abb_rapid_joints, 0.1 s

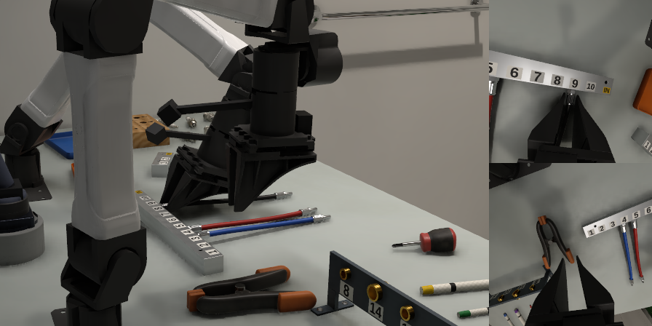R joints 19 0 105 76 90 23, 267 -208 920, -3 0 -100, 7 100 0, 21. L joints 39 38 85 79 82 47, 257 66 821, -39 13 -91, -12 97 19, 19. Camera -97 -1124 1278, 36 88 -30, 93 -37 2
T_ROB_R: MoveAbsJ [19.2,-0.2,105.3,76.2,89.5,23.1], vmax, fine, tool0;
T_ROB_R: g_MoveTo 20.9;
T_ROB_L: MoveAbsJ [39.3,38.1,85.3,79.4,81.6,46.8], vmax, fine, tool0;
T_ROB_L: g_MoveTo 19.4;

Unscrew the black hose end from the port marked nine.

T_ROB_R: g_MoveTo 21.0;
T_ROB_L: MoveAbsJ [39.1,37.5,85.8,78.8,80.6,45.5], vmax, fine, tool0;
T_ROB_L: g_MoveTo 25.1;
